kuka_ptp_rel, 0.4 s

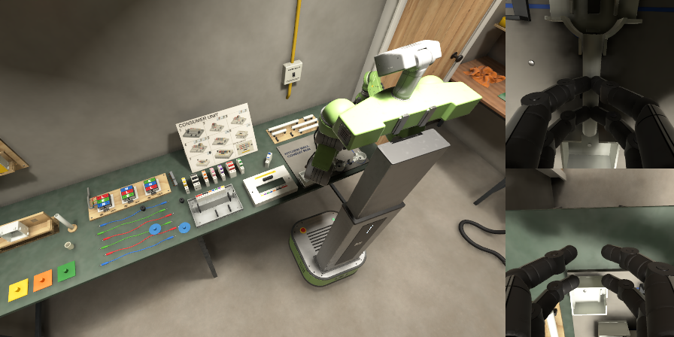R joints 15 -24 96 33 132 132 -68, 471 -304 981, 0 0 -100, -100 -7 0, 24, tips 18 -20 146, 18 20 146, -18 21 147, -18 -20 147. L joints -47 -32 61 79 52 -137 13, 303 -42 900, 1 -1 -100, -7 100 -1, 0, tips 19 6 147, 18 -5 146, -18 -5 146, -18 8 146. Torso joints 775. Base. Camera -531 752 2161, 56 -20 -80, -34 -94 -1

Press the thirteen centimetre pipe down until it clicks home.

R: PTP_REL {A1 0.00, A2 0.24, A3 -0.02, A4 -0.20, A5 -0.07, A6 0.10, A7 -0.07}
R: GRIP(24.5)
L: PTP_REL {A1 0.12, A2 0.58, A3 -1.14, A4 -0.12, A5 -0.82, A6 1.21, A7 -0.95}
L: SET_thumb({thumb_x 0.0, thumb_y -2.4, thumb_z -2.1})
L: SET_index({index_x 0.0, index_y 3.8, index_z -2.6})
L: SET_middle({middle_x 0.0, middle_y 3.8, middle_z -2.0})
L: SET_ring({ring_x 0.0, ring_y -2.5, ring_z -1.9})
SET_torso({t1 -0.8})
